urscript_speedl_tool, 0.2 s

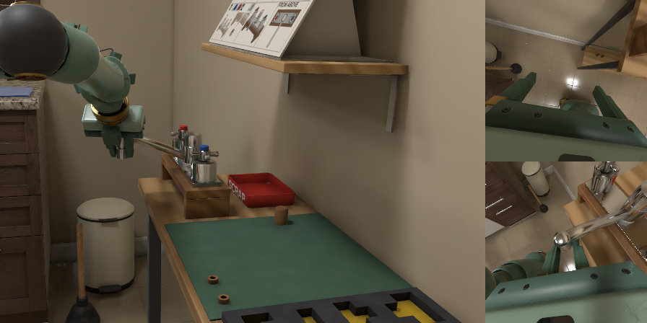R -239 277 1103, 0 76 65, 100 -1 1, 24. L -355 266 1437, 33 94 10, 29 0 -96, 110. Base. Camera 385, 1 25 97, 100 -4 0

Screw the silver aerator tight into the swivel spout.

speedl(in_tool([-0.004, -0.002, 0.012, 0.00, 0.00, 0.00]), a=5) # right
rq_move(255) # right
speedl(in_tool([0.000, 0.000, 0.000, 0.00, 0.00, 0.00]), a=5) # left
rq_move(0) # left
set_base([0.000, 0.000, 0.00])
